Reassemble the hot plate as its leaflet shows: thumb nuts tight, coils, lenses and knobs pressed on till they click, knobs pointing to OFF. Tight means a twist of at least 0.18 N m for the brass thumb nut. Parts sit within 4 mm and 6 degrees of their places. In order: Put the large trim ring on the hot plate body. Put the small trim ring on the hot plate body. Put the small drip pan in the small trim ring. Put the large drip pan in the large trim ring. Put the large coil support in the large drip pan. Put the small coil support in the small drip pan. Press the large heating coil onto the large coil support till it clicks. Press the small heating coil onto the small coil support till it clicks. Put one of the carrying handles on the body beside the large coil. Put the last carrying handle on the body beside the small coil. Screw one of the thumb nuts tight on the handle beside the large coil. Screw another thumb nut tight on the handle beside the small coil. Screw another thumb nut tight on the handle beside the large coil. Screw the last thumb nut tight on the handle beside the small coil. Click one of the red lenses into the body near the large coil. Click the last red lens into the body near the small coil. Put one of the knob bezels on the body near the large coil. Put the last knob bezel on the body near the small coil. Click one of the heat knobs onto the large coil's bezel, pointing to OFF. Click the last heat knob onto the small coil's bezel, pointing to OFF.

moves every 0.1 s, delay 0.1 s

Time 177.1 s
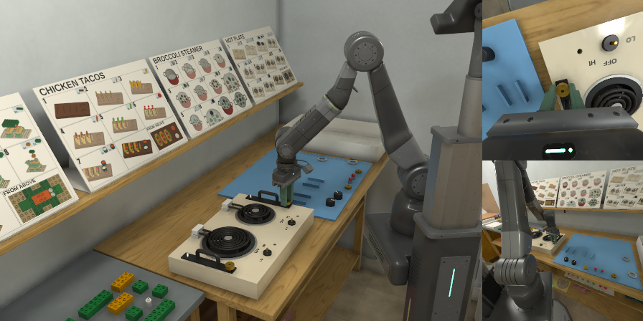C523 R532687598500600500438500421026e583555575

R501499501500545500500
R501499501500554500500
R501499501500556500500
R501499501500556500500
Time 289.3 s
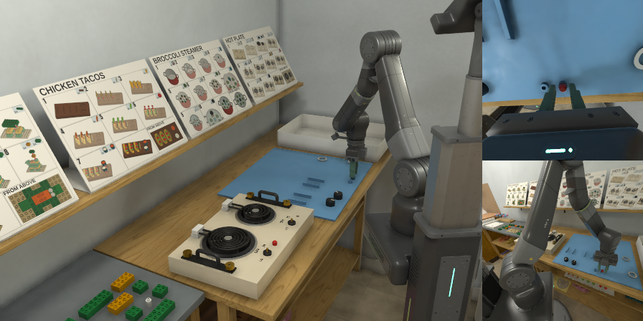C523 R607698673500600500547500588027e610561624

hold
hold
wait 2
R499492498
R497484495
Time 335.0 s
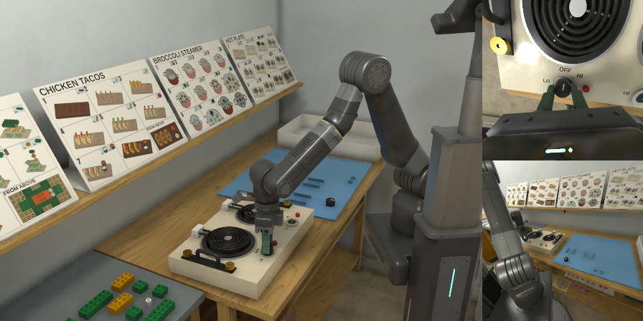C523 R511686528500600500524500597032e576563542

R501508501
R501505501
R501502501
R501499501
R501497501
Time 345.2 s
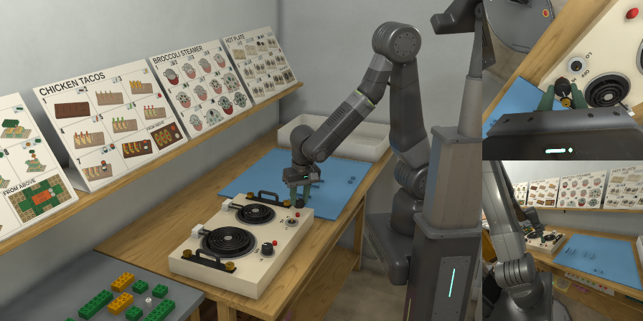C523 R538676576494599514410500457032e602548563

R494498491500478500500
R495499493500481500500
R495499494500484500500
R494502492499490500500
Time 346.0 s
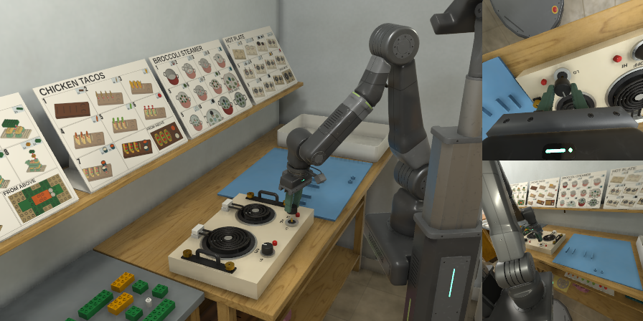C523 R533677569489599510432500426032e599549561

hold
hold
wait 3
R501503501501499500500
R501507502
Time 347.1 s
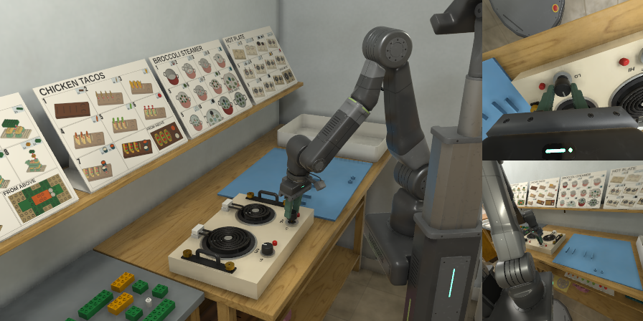C523 R533682569489599511433500426032e594551560

R501503501
hold
hold
hold
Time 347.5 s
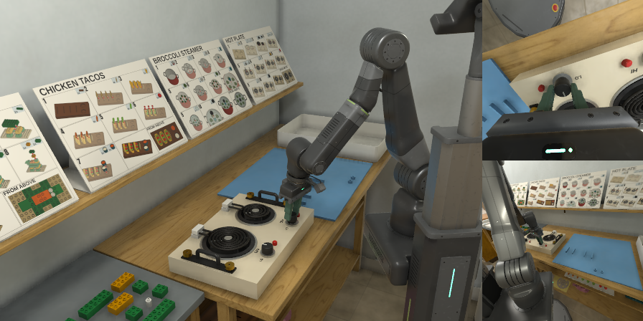C523 R533684569489599510433500426032e593551560

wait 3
R502499502
hold
hold
R502502502500500500500
R502505502
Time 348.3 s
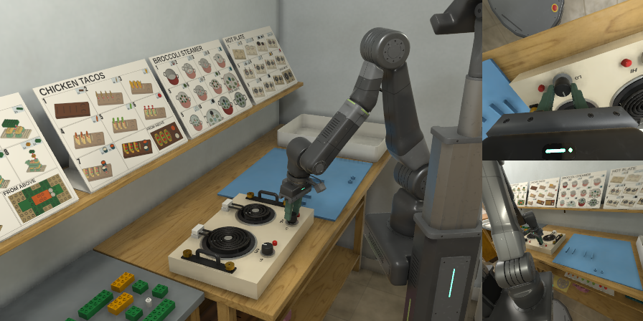C523 R533684569488599510433499426032e593551560

R501507502
R501507502
R502507501
R502509501
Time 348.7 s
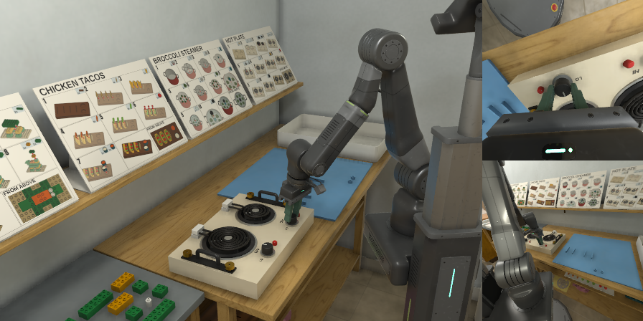C523 R533686569488599510433499426032e592552560

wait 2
R502505502
R502502502
R502499502
R502497502
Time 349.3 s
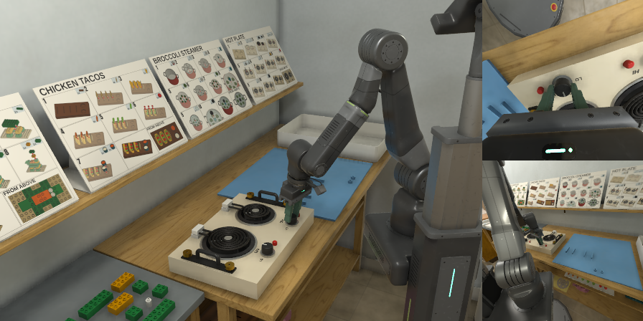C523 R533686569488599510433499426032e592552560

R502496502
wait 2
R502498502
R502499502501500500513
hold
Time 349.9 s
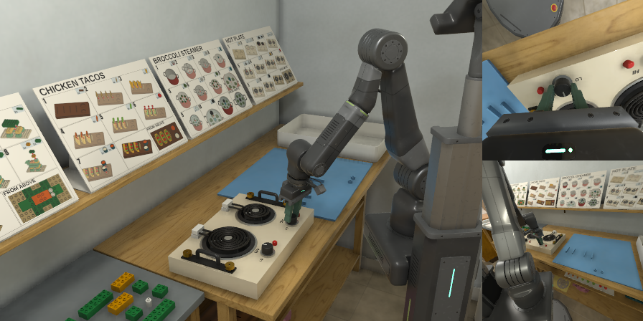C523 R533686569488599510433499426032e592552560

hold
hold
hold
hold
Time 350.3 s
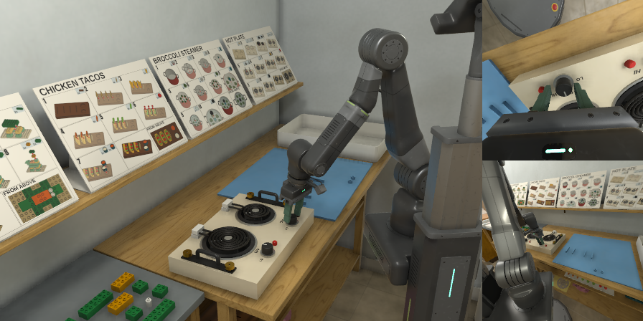C523 R533685569488599510433500426045e592552560

hold
R500492501
R500484500499500500506
R499477498499500499500
R497475497499500498525
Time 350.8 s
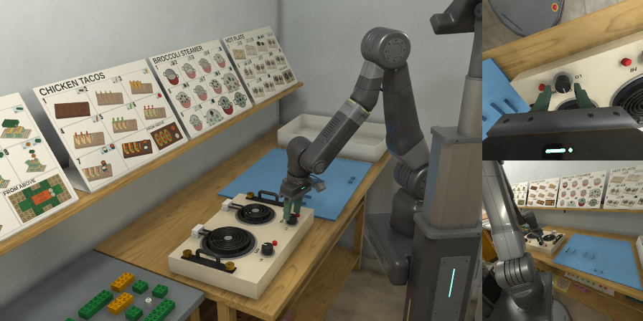C523 R533681569489599510433500426045e597550561

R494473494498500498500
R492472493496500497520
R492473493496500496500
R493474493497500496511
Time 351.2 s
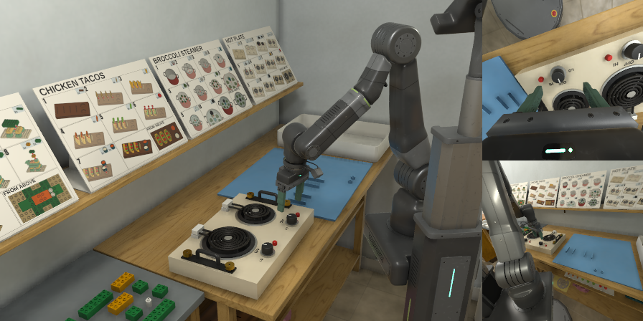C523 R530669566493600506433499426084e602548562

R494477493497500497500
R495480495497500497509
R495482496498500497500
R495484496498500498506
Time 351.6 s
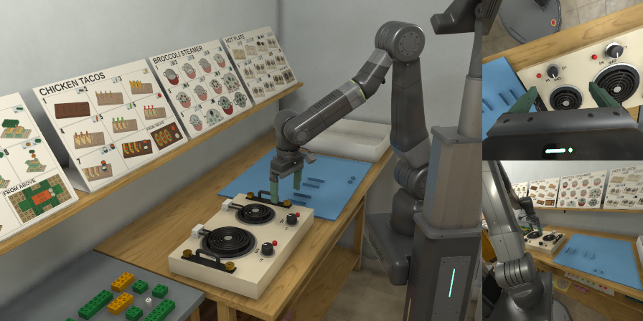C523 R527660563498600502433500426104e604547563

R497487496498500499500
R498489498499500499500
R499494499
hold
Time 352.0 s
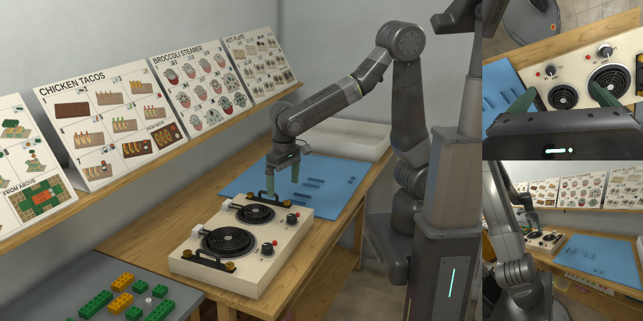C523 R525655562499600501433500426110e604547563

hold
hold
hold
hold
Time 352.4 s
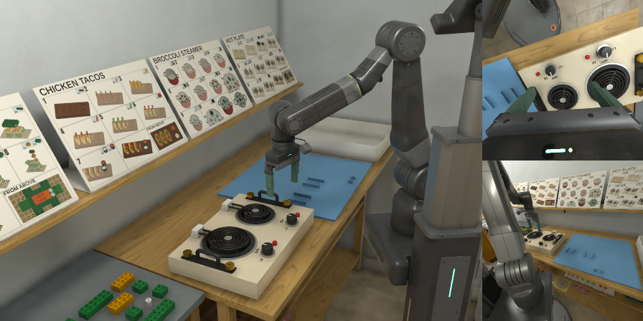C523 R525655562500600501433500426110e604547563

hold
hold
hold
hold
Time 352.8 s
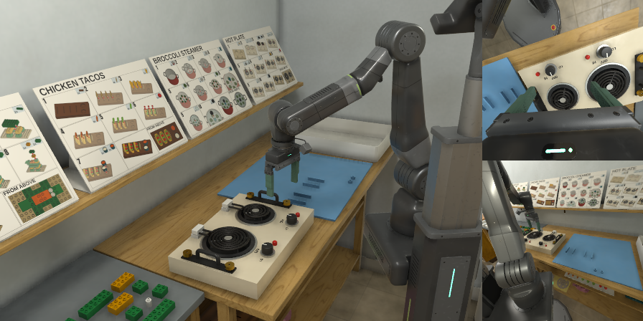C523 R525655562500600501433500426110e604547563

done
